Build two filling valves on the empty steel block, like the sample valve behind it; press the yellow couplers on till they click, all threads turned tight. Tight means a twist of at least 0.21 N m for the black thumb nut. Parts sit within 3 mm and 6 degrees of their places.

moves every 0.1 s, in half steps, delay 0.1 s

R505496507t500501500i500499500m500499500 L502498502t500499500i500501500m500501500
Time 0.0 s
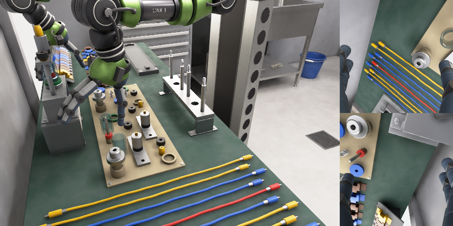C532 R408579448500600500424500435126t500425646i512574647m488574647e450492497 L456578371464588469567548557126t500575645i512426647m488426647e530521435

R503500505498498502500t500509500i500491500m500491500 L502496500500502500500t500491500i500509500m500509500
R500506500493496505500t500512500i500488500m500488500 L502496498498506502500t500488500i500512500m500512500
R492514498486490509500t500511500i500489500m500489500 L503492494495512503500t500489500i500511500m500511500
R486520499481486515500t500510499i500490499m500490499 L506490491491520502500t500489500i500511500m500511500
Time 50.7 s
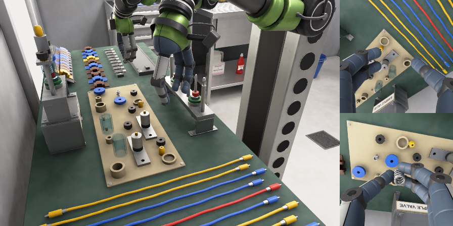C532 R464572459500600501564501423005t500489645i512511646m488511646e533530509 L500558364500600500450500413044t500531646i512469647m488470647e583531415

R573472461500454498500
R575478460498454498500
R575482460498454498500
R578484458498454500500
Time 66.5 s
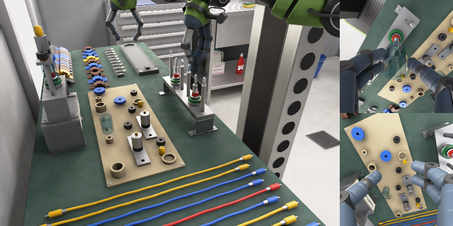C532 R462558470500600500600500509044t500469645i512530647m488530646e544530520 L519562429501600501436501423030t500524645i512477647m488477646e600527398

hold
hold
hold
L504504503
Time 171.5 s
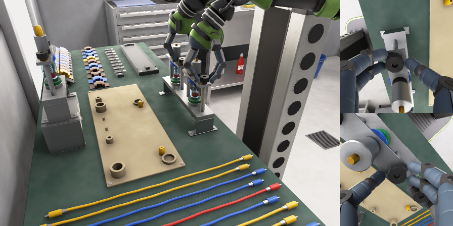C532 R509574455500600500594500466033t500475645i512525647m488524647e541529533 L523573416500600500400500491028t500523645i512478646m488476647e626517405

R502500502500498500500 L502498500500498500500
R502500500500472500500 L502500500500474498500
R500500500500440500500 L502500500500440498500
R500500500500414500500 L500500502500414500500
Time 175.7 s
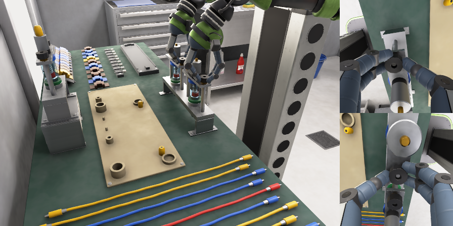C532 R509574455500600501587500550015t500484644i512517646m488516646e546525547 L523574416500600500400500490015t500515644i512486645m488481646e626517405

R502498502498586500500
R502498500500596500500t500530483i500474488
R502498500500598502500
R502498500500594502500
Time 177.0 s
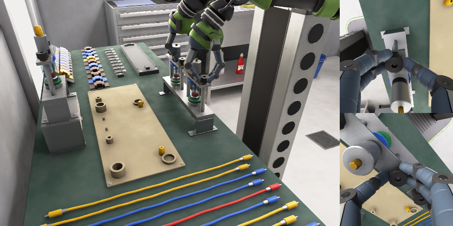C532 R509574456500600501594500467018t500482644i512514646m488519647e541529534 L523573416500600500400500490017t500518645i512486645m488481647e626517405

R499488494t500498500i500503499m500503500 L500488502t500502500i500496500m500496500
R497480493t500495500i500508500m500505500 L500482500t500505500i500494500m500495500
R496466497t500494500i500508499 L498468498500498500500t500506500i500493500m500497500
R492454498500498500500t500495501i500508500m500502500 L493458493500494500500i500494501
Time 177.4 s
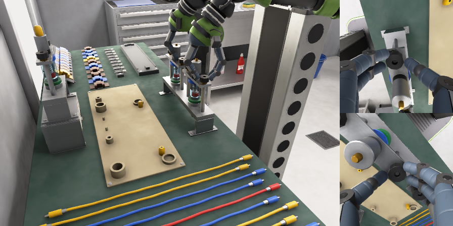C532 R509571455500600500594500467027t500477645i512520646m488523647e541529533 L523571416500600500400500491027t500522645i512480646m488476647e626517405

R469456500500496500500t500498501i500504501 L470464474500486500500i500497501
R441474499500492500500t500503501i500497501m500495500 L448484453500478500500t500497501i500503501m500505500
R415510498500486500500t500505500 L433512436500468500500
R403544495500482500500t500505500i500495500 L428534431500462500500t500496500i500504500
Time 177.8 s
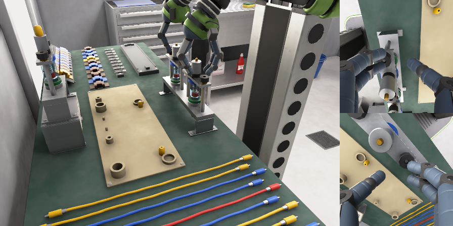C532 R502565455500600500595500470030t500476646i512523647m488522647e542529530 L517566411500600500402500481029t500524645i512477647m488477647e621520410

R403570495500478500500t500504499i500497499m500497499 L432548434498458500500t500497499i500503499m500503499
R407584494500478502500t500502500i500498500m500499500 L439554439498456500500t500494498i500506499m500505499
R418594494500476502500 L445560446498456500500t500498500i500502500m500502500
R425598496500478502500 L450564452500456500500t500495499i500504499m500504499
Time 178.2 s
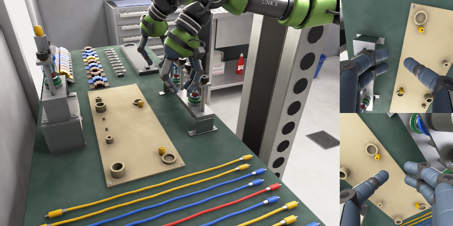C532 R485577453501600501598500482023t500480645i512520647m488519647e543530526 L505575399501600501410501456019t500519644i512482646m488482646e608526415

R435602497500478502500 L454568454498458502500t500502501i500498500m500498500
R444604497498480502500 L457574457498458502500
R460598498498484502500 L461584462498458502500i500497501m500497501
R472584499498488502500 L466590467500460500500
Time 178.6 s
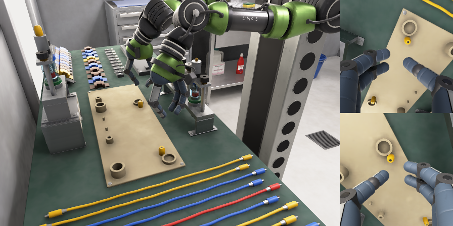C532 R473595453501600501600499496022t500480645i512519647m488519647e542531521 L497588390500600500425501434020t500519645i512482646m488482646e596529415

R486566499500492502500 L474586475500466500500
R494546501500494502500 L483578482498472500500
R500526502 L492560490498482502500
L499544496498488502500
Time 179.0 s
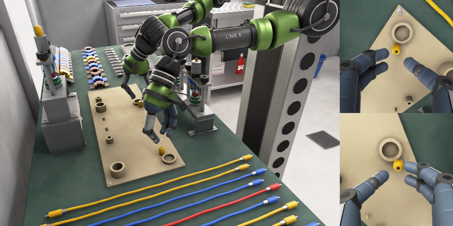C532 R470607452500600501600500501022t500480645i512519647m488519647e540531518 L492604385501600500441501419022t500520645i512481647m488481647e585530414

L502524500
hold
hold
hold
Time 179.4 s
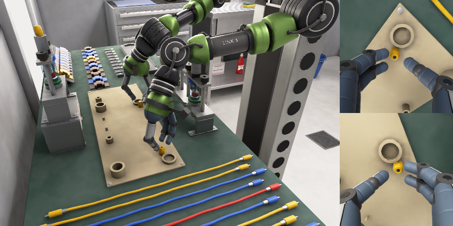C532 R470608452500600500600500501022t500480645i512519647m488519647e540531518 L492608385500600500443500418022t500520645i512481647m488481647e584530414

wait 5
R504512501 L504512503
R504524501 L506524503
R504530501 L504532503
R502528500t500504500i500495500m500495500 L502530502502500500500t500496500i500504500m500505500
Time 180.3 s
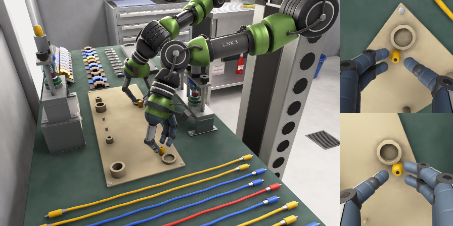C532 R470611452500600500600500501022t500480645i512519647m488519647e539531517 L492611386500600500443500418022t500520645i512481647m488481647e584531413

R502520500t500505500m500494500 L502520502t500495500i500505500
Rt500505500i500494500m500494500 L502510500i500505500m500505500
R502502500t500505500i500494500m500494500 Lt500495500i500505500m500506500
Rt500505500i500494500m500494500 Lt500495500i500505500m500505500
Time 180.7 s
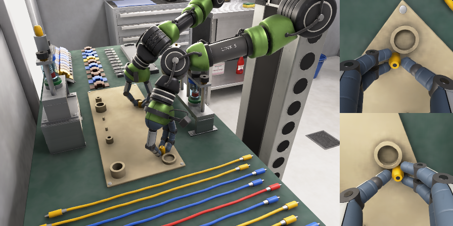C532 R470614452500600500600500501012t500485646i512514647m488514647e539531517 L492614386500600501443501418013t500515645i512485647m488485647e583531413

Rt500500499i500499500m500494500 Lt500500501i500505500m500506500
Rt500503498i500497498m500497498 Lt500498499i500502499m500502499
Rt500507497i500495497m500496497 Lt500494497i500504498m500504498
R500496502t500506498i500496498m500498498 L502498502t500492496
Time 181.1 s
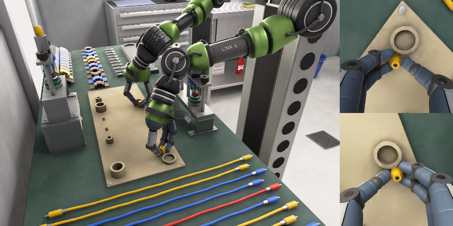C532 R471614452500600500600500501010t500485645i512512647m488511647e539531517 L492614386500600501443501418010t500515646i512488647m488488647e583531413

R502480500i500497499 L502482502t500492497i500505498m500505498
R504458503m500497499 L503462505500502500500i500506498m500506498
R511428504 L509436514500504500500t500494498
R520402510500498500500 L515416525500508500500
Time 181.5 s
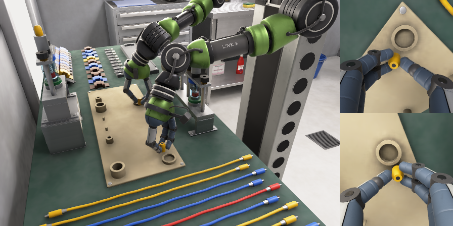C532 R471609452500600500600500501009t500486645i512512647m488512647e540531517 L492610386500600501442501418008t500513645i512487647m488488647e584531413

R532384514500496500500i500496499m500496499 L525402538500512500500
R543376519500496498500t500506498i500495498m500496498 L531396549500514500500
R551376522500494498500m500495498 L537396558500516500500
R556378525 L541398563500518500500
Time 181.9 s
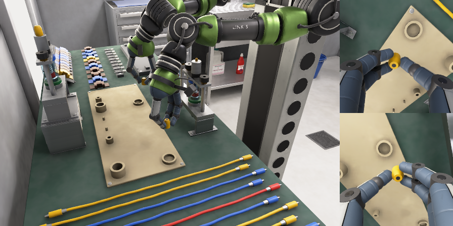C532 R477586455500600500600500503009t500486645i512512647m488512647e545530526 L497590394500600500436500423008t500513645i512487647m488488647e595529414

R562382528500494500500 L542402565500518500500
R568386530500494500500t500506498 L544406568500518500500
R573390531 L545408572500518498500
R579396534500496498500 L547410574502518498500
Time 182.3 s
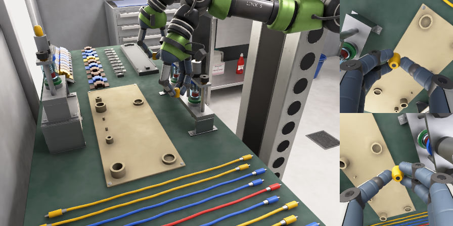C532 R487568460499600500600501506009t500486645i512512647m488512647e549529532 L504575405500600500428499430008t500513645i512487647m488488647e601528411

R582414537500496498500 L548414579502518498500
R582438537502496498500 L550418579502516500500
R562478528 L550430579500514500500
R538510516 L547446574500512498500
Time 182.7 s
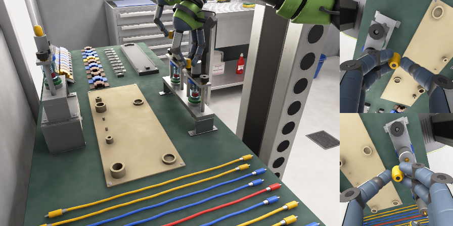C532 R501553466500600500600500509009t500486645i512512647m488512647e549526542 L512560419499600500421500438008t500513645i512487647m488488647e605526404

R517522507 L535474560500508498500
R506514501 L522498541
L512508521
hold
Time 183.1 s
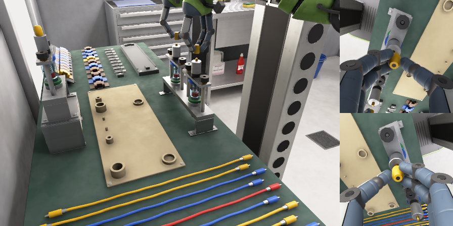C532 R504556468500600501600500509009t500486645i512512647m488512647e549525547 L518556429500600500419500442008t500513645i512487647m488488647e603526397

hold
hold
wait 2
L500502500500502500500
hold
